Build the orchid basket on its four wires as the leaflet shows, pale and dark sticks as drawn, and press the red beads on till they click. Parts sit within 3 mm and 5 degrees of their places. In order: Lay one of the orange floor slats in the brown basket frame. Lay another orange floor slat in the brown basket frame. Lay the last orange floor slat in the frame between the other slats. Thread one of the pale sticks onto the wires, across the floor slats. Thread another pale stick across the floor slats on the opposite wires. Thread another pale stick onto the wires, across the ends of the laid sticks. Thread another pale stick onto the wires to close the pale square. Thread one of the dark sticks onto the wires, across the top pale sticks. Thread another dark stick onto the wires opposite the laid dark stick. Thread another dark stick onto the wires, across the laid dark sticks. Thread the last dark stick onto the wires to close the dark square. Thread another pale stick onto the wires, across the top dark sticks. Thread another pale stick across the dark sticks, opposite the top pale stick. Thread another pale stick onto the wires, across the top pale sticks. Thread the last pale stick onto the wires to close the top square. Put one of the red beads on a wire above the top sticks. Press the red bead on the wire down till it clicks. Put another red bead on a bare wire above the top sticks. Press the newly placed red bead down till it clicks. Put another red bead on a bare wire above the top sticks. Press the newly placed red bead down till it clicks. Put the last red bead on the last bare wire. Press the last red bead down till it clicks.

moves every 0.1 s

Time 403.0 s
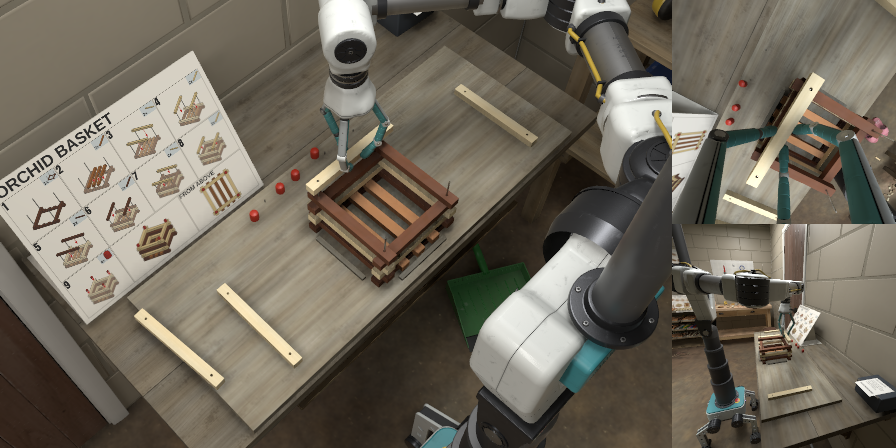C559 R504778453503600499571497430026t500483699i517510700m482510699e588704472

R500518498
R500516498
R500511498
R500505499
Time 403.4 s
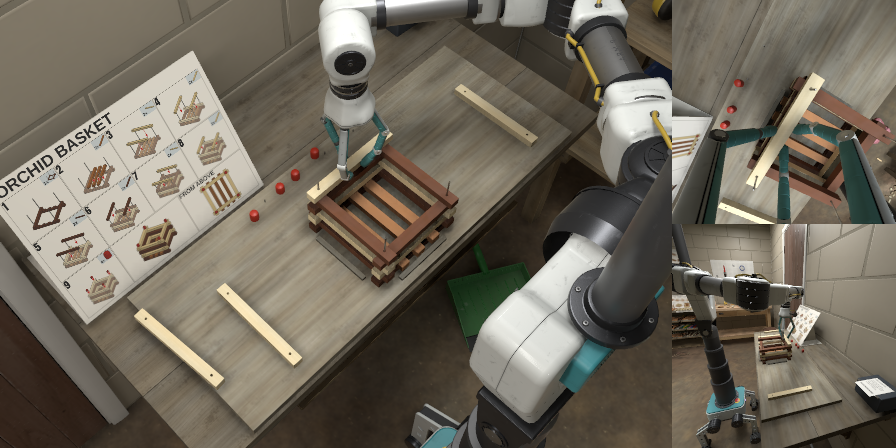C559 R504784453503600499571497430026t500483699i517510700m482510699e588707472

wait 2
R500499498
hold
Rt500511497i500499500m501500500
Rt500504499i499500500m501500500
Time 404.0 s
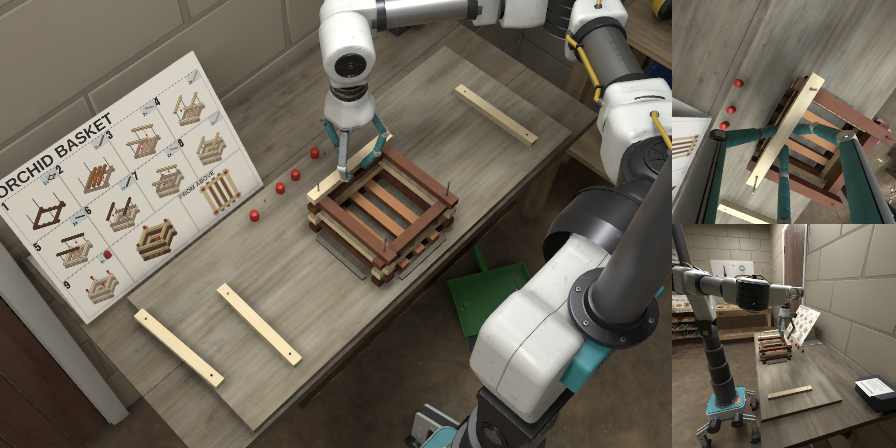C559 R504784453503600499571497430026t500483699i518511700m482511700e588707472

Rt500499500i500499500m500499500
Rt500498500i501499500m499499500
Rt500498500i502499500m498499500
R501498497t500498500i503500500m497500500
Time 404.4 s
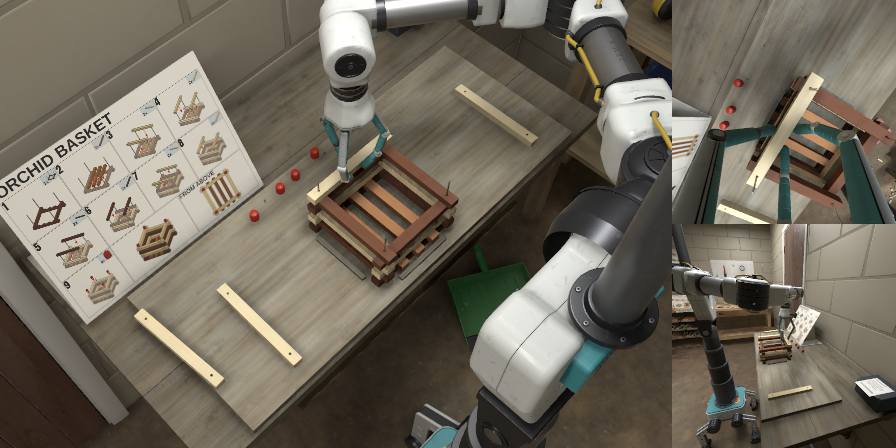C559 R504784452503600499571497430031t500480699i519512700m481512700e588707472

R502497497t500494500i505502500m494502500
R502491497t500493500i504502499
R500483497500499500500m498501499e500490501
R497471494500495500500
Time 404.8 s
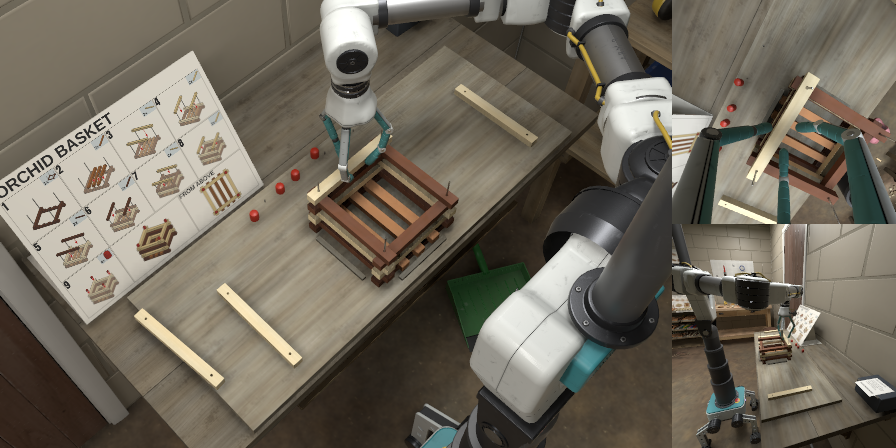C559 R504781452503600499572497430042t500473699i523513699m476513699e589706472

R493463488500490500500
R488465479500484500500
R482474469500479500500
R474488458500472500500
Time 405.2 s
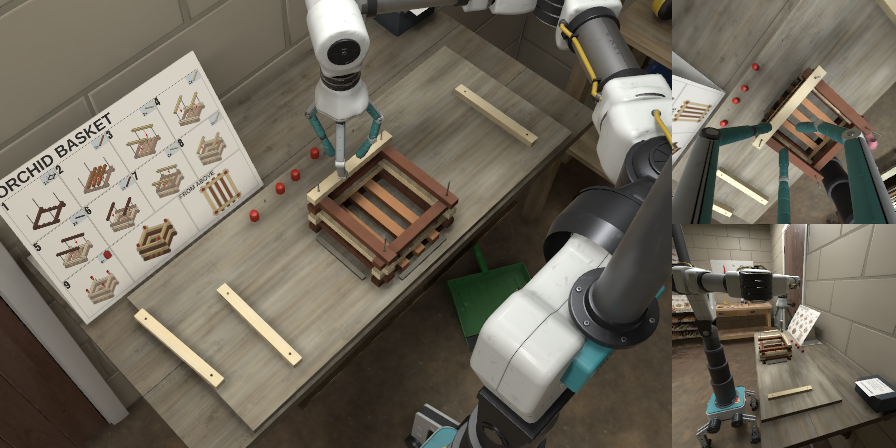C559 R500770444503600499585497447042t500472699i524514699m477513699e583700472

R468501449500467501500
R464511443500463501500
R463517440499462501500
R462520440499461501500
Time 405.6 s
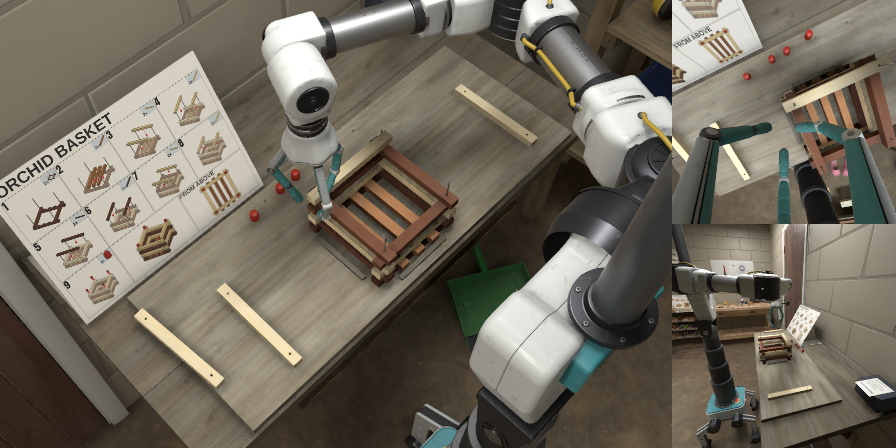C559 R487774424502600500599498490042t500472699i524514699m477513699e565702468

R463521440499461501500
R463523441500461501500
R464525442500461502500
R466530444499461502500
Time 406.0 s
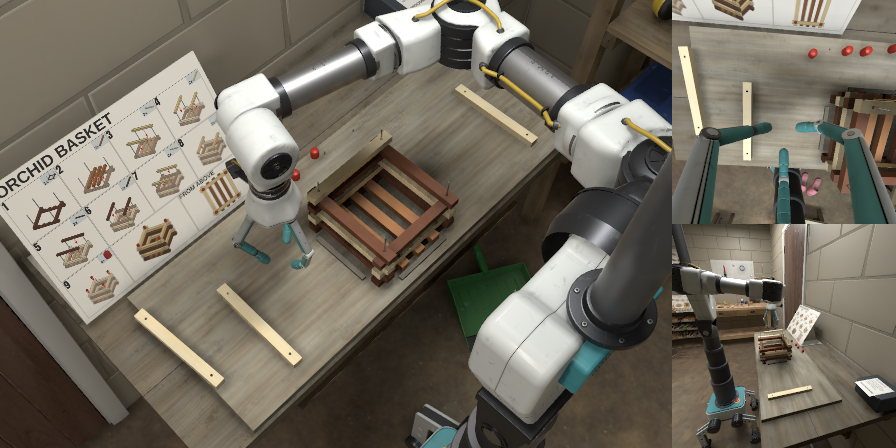C559 R473783403501600501592498539042t500472699i524514699m477513699e545707458

R469534448499463502500
R474537457499469501500
R480538468500477501500
R488533481500487501500
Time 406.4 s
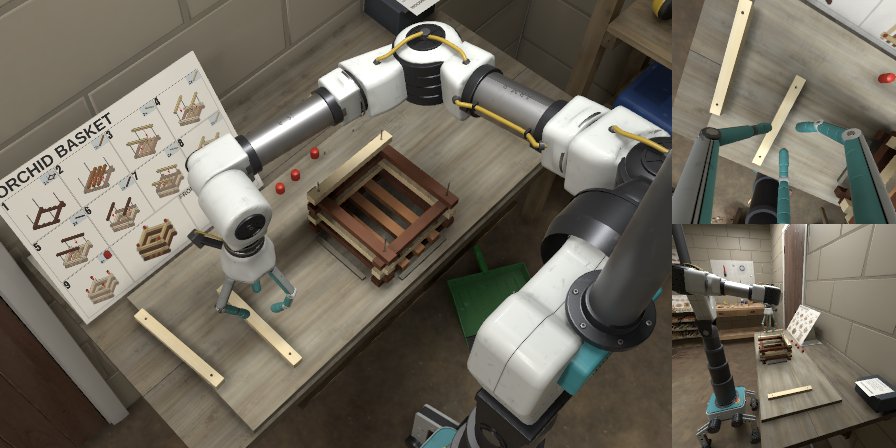C559 R464797389501600500572499569042t500472699i524514699m477513699e532714447

R496525491
R499514497
hold
hold
